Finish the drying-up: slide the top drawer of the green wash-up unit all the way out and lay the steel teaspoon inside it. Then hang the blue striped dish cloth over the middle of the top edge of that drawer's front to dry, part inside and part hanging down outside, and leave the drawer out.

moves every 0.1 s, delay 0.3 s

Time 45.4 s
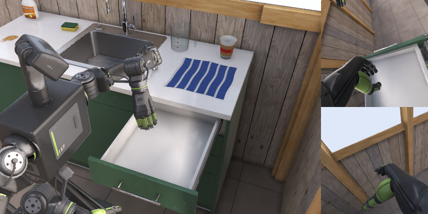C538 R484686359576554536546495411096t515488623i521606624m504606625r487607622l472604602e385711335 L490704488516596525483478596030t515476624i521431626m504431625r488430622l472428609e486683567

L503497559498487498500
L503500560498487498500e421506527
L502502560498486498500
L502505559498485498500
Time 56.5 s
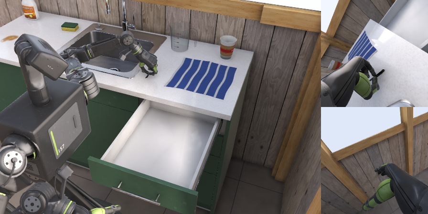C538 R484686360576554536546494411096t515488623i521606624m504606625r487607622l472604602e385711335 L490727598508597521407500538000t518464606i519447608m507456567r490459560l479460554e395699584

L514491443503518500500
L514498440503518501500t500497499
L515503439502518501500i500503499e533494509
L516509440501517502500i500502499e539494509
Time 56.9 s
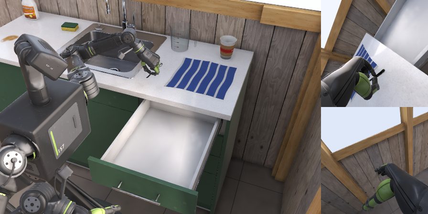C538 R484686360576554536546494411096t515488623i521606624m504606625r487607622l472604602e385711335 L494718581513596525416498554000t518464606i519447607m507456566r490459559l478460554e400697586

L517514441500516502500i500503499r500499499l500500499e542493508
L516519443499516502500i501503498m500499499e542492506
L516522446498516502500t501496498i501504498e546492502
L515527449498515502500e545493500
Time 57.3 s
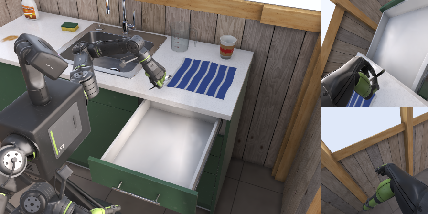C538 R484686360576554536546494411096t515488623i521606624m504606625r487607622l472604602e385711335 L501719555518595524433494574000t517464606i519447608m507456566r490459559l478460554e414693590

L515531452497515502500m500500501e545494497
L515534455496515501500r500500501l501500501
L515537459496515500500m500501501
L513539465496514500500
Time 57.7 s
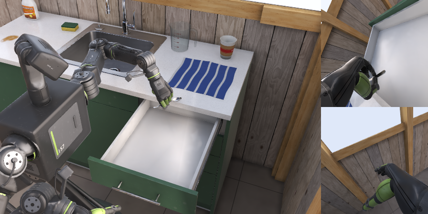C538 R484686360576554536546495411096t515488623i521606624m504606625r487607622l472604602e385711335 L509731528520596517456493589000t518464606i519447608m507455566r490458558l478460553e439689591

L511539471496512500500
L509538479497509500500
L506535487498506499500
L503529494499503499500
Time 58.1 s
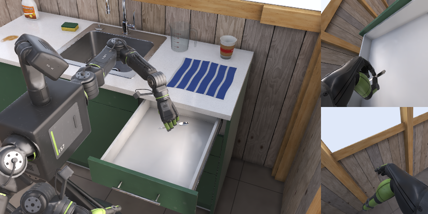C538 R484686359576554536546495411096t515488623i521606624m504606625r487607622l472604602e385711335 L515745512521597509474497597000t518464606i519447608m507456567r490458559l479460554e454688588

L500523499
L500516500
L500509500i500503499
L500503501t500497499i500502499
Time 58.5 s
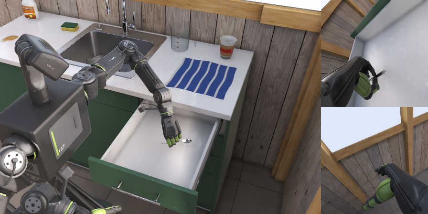C538 R484686359576554536546495411096t515488623i521606624m504606625r487607622l472604602e385711335 L518761505521598504484499599000t518464606i519447608m507456567r490458559l479460554e464689584

hold
hold
hold
hold
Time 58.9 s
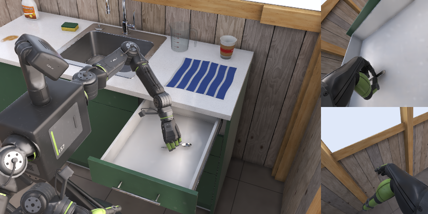C538 R484686359576554536546495411096t515488623i521606624m504606625r487607622l472604602e385711335 L518766505522598504484499599000t517464606i519447608m507456567r490458559l479460554e466690583

hold
L499499501
hold
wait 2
L499501500
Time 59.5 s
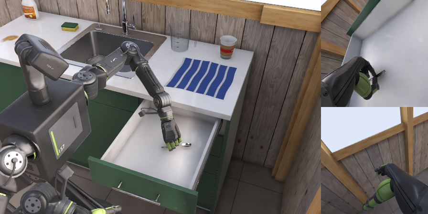C538 R484686359576554536546495411096t515488623i521606624m504606625r487607622l472604602e385711335 L518766506522598504484499599000t517464607i519447608m507456567r490458559l479460554e465690583

L499503500
L499504500
L500505500
L500505500
L500499500i501503499
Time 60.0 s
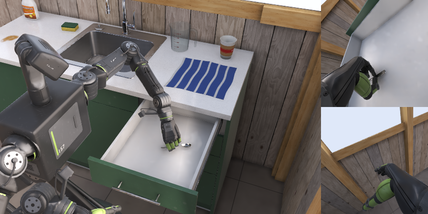C538 R484686359576554536546495411096t515488623i521606624m504606625r487607622l472604602e385711335 L518767506522598504484499599000t517464607i519447608m507456567r490458559l479460554e466690583

Lt501496499i501504498m500500499r500500499l500500499
hold
Lm500499499l500499499
hold
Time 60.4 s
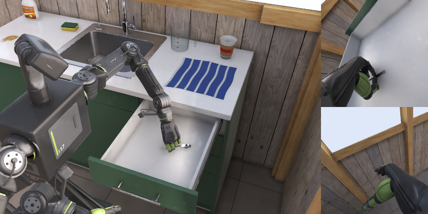C538 R484686359576554536546495411096t515488623i521606624m504606625r487607622l472604602e385711335 L518768506522598504484499599000t517464606i519447608m507456567r490458559l479460554e466690583

hold
Lt501497498i500503498m500500499r500500499
L500498500t500499499i500501499m500500499
Lt500501500i500499500m500501500r500500501
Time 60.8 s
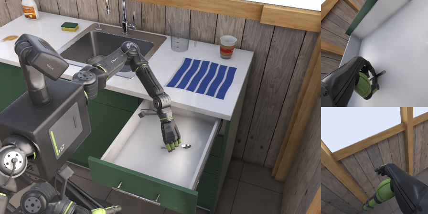C538 R484686359576554536546495411096t515488623i521606624m504606625r487607622l472604602e385711335 L518768506522598504484499599000t517464606i519447608m507455565r490458558l478459553e466690583

Lt500503500i500497500m500500501r500500501
Lt500505500i500495500
Lt500512501i499486500m500500504r500500502l500501502
L499498500t500508501i498488500m500501505r500502503l500500503
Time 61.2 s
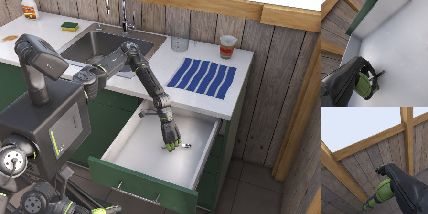C538 R484686359576554536546495411096t515488623i521606624m504606625r487607622l472604602e385711335 L518767506522598504484499599000t517465606i519446608m507456565r490458559l478459553e466690583

L499495500t500504500m500500506r500502504l501502505
L500489500m500500505r500502503
L500483500r500500502l501501503
L501474501500499499500r500500502
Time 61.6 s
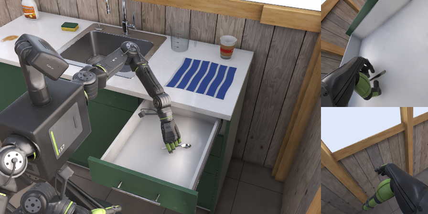C538 R484686359576554536546495411096t515488623i521606624m504606625r487607622l472604602e385711335 L518767506522598504484499599014t517475607i518434608m507456570r490459561l478459555e466690583

L502466504500498498500
L504460510500495496500r500500502l500500501
L507457516499491494500
L510455524498487493500
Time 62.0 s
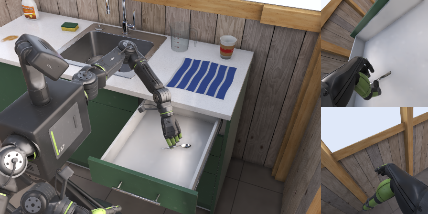C538 R484686359576554536546495411096t515488623i521606624m504606625r487607622l472604602e385711335 L518758506523597504483500599014t517474607i517433608m507456574r490460565l479461559e463689584

L513455531497484492500
L515457537497482494500e468503507
L517460541496480496500e475505505
L519465543496479499500e483504503
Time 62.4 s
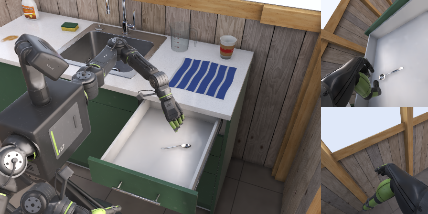C538 R484686359576554536546495411096t515488623i521606624m504606625r487607622l472604602e385711335 L522739515531595506468504595014t517474607i517433608m507456574r490460566l479461560e452687589

L521471545496480501500
L524479548495479503500
L526487550495479506500
L528495550495479508500
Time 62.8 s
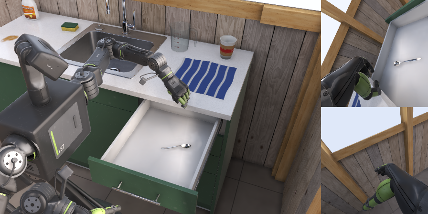C538 R484686360576554536546495411096t515488623i521606624m504606625r487607622l472604602e385711335 L529722534533594510441512580014t517474607i517433608m507456574r490460566l479461560e441688591

L530502549496479509500
L529508544497481509500
L526511536498484509500
L519510525499489506500
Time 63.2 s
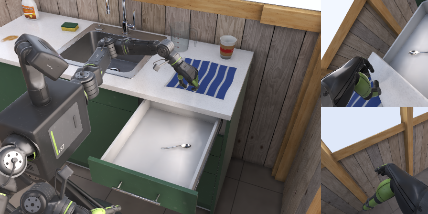C538 R484686360576554536546495411096t515488623i521606624m504606625r487607622l472604602e385711335 L540718556520597510418511557014t517474607i517433608m507456574r490460566l479461560e442688591

L511507515500493503500
L505503507
hold
hold
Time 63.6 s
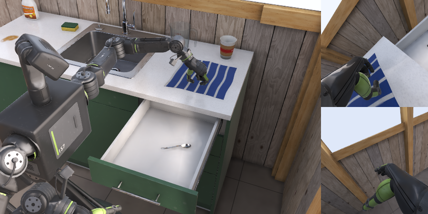C538 R484686360576554536546495411096t515488623i521606624m504606625r487607622l472604602e385711335 L549723571506599509407503538014t517474607i517433608m507456574r490460566l479461560e451686589

hold
L499499499500500501500
hold
L500499499t500502504i499496506m499500505r500500501
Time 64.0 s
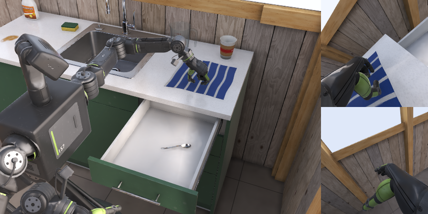C538 R484686360576554536546495411096t515488623i521606624m504606625r487607622l472604602e385711335 L550723572506599509407502536014t517474607i517433608m507456574r490460566l479461560e452686589

Lt500512513i499484515m499497521r500501514l501502505
Lt500526517i500471516m498476542r498489539l501500525
Lt499532512i503468509m498452544r497460553l497476545
Lt499525504i505480502m499443528r496436539l491442539
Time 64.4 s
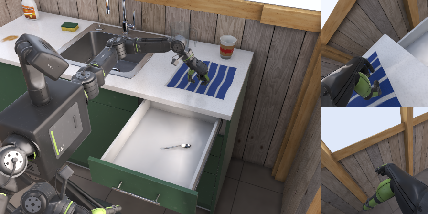C538 R484686360576554536546495411096t515488623i521606624m504606625r487607622l472604602e385711335 L550723572505599509407501536017t517475609i516430612m506457577r490461567l479461560e453686589

Lt498512499m500466510r499451516l492440517
Lt499505498i502498499m500481500r501475500l496459496
Lt499502499r501488498l501486495
Ll501495497
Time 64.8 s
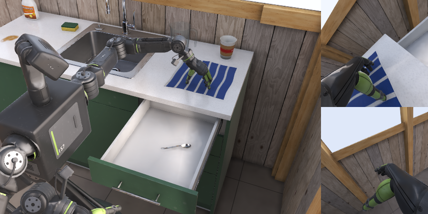C538 R484686360576554536546495411096t515488623i521606624m504606625r487607622l472604602e385711335 L550723572505599509407501536094t516509624i520395624m504405626r487412624l473423610e453686589

Ll500497498
Lm500499500
hold
hold
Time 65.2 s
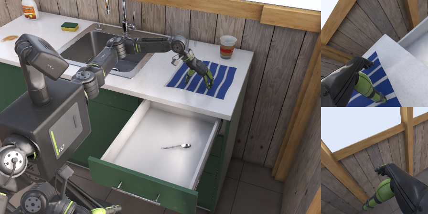C538 R484686360576554536546495411096t515488623i521606624m504606625r487607622l472604602e385711335 L550723572505599509407501536096t515512623i520398625m504394625r488394622l473399604e453686589

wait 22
Lt500490502i501506500m500508500r500508500l500508504
L499501499i501510500m500512500r500512500l500510505
L499503499500501499500t500491501i500510500m500512500r500512500l500505502
L499504499500502500500t500495500i500503499m500505500r500505500l500503501
L498504499500502500500t500496500i500502500m500505500r500504500
L498504498t500498500i500499500m500501500r500503500
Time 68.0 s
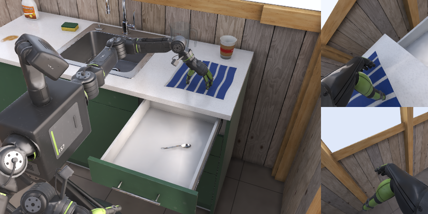C538 R484686360576554536546495411096t515488623i521606624m504606625r487607622l472604602e385711335 L549724572505599509407502537084t515503625i521406626m504403625r488403622l472406607e452686589

L499504499500501500500t500495500i500503500m500502500
L499504499t499500500i500501500
L499504499t500496500i500503500m500502500
L500503499t500499500i500499500
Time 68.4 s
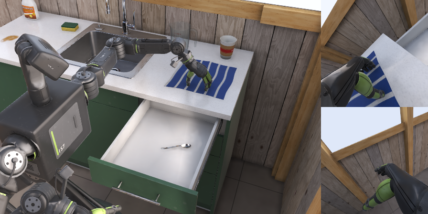C538 R484686360576554536546495411096t515488623i521606624m504606625r487607622l472604602e385711335 L549726571506599509408502539075t515498625i521409625m504408625r488409622l473411609e452686589

L500503499t500499500i500499500m500501500
L500504499i500499500
L500499499
hold
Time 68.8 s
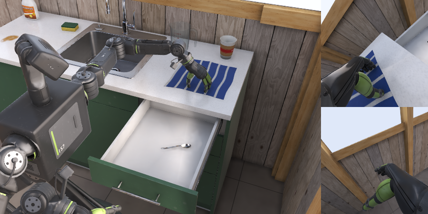C538 R484686360576554536546495411096t515488623i521606624m504606625r487607622l472604602e385711335 L549728571506599509408502539071t515496625i521410625m504410625r488409622l473411609e452686589

L500499500
hold
hold
hold
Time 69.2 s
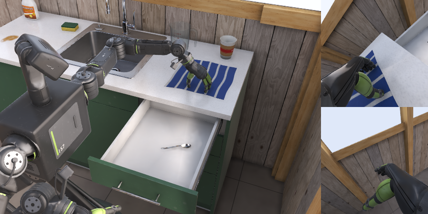C538 R484686360576554536546495411096t515488623i521606624m504606625r487607622l472604602e385711335 L549728571506599509408502539072t515496624i521410625m504410625r488409622l473411609e452686589

L499501499
L499503499
hold
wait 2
Lt501496500i500505500m500505500r500505500l500504500
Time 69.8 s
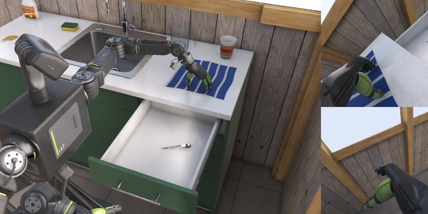C538 R484686360576554536546495411096t515488623i521606624m504606625r487607622l472604602e385711335 L549728571506599509408502539072t514496624i521409625m504410625r488409622l473411609e452686589

L500503500l500504500
Lt501495500i500505500m500505500r500505500l499502500
Lt501495500i500505500m500505500r500505500l499498499
L500504500t501495500i500505500m500505500r500505500l499497498
Lt501495500i500506500m500505500r500505500l499493498
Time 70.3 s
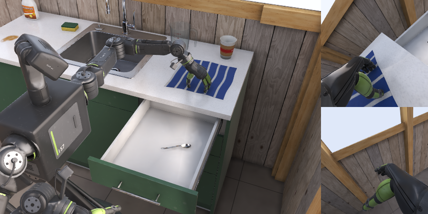C538 R484686360576554536546495411096t515488623i521606624m504606625r487607622l472604602e385711335 L549728571506599509408502539068t514496624i521412625m504414625r488413622l474417611e452686589

Lt501494500i500506500m500505500r500505500l499492498
L500503500t501494500m500505500r500505500
Lt501499500i500505500m500505500r500505500
L500504500i500505500m500505500r500505500
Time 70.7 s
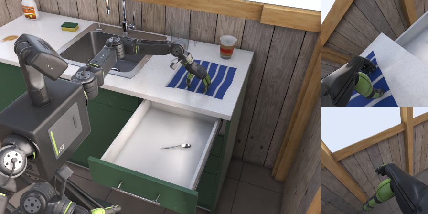C538 R484686359576554536546495411096t515488623i521606624m504606625r487607622l472604602e385711335 L549728571506599509408502539060t514494624i521416625m504421625r488420622l473414610e451686589

Li500505500m500505500r500505500
Li500505500m500505500r500505500
Lm500505500r500505500
Li501505500m500505500r500505500
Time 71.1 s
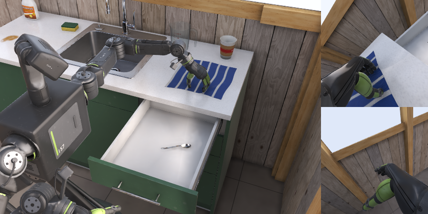C538 R484686359576554536546495411096t515488623i521606624m504606625r487607622l472604602e385711335 L549728571506599509408502539055t514493624i521420625m504426625r488426622l472410609e451686589

Li501501500m500505500r500505500
Li500499500m500505500r500505500
Lm500505500r500505500
L499503500m500505500r500505500
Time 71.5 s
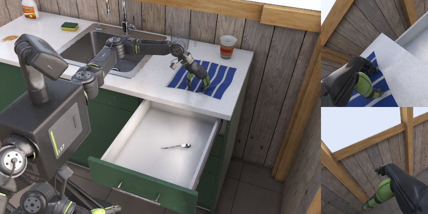C538 R484686359576554536546495411096t515488623i521606624m504606625r487607622l472604602e385711335 L549728571506599509408503539050t514493624i521423625m504433625r488433622l472410609e451686589

Lm500505500r500505500
L500504500m500505500r500505500
Lm500505500r500505500
Lm500505500r500505500
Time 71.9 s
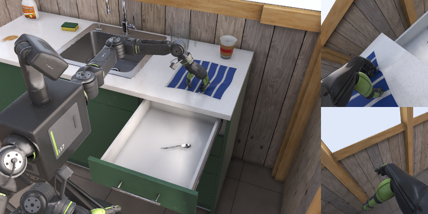C538 R484686359576554536546495411096t515488623i521606624m504606625r487607622l472604602e385711335 L549728571506599509408502539047t514493624i521422625m504439625r488438622l472410609e451686589

Lm500505500r500505500
Lm500505500r500505500
Lm500506500r500506500
Lm500506500r500506500
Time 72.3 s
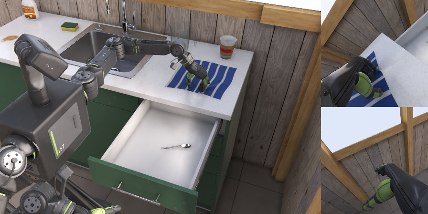C538 R484686359576554536546495411096t515488623i521606624m504606625r487607622l472604602e385711335 L549728571506599509408502539044t514493624i521422625m504446626r488445622l472410609e451686589

Lt501489500i500503500m500502499r500493500
Lt502471497i500512499m500504497l500501500
Lt504456490i500521496m501508494
L500503500t505456485i500523494m501511494r499500500l500502501
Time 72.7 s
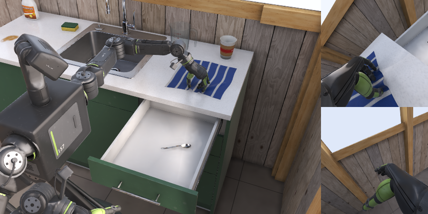C538 R484686359576554536546495411096t515488623i521606624m504606625r487607622l472604602e385711335 L549728571506599509408502539041t514493624i521422625m504452626r488451622l472410609e451686589

Lt504471488i500518495m500509496r500506500l500503501
Lt501482492i500511497r500508500
Lt500483492i499512497r500507499l501501500
Lt500482491i499514496r500506499
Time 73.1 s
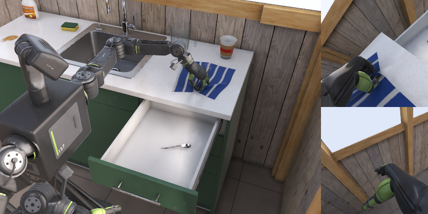C538 R484686360576554536546495411096t515488623i521606624m504606625r487607622l472604602e385711335 L549729571506599509408502539000t519457618i521441621m505456623r487443622l472411609e451686589

Lt500481490i499515495m500508495
L500499500t501480489
L500497500t501479489i500516494l500501500
L500493499
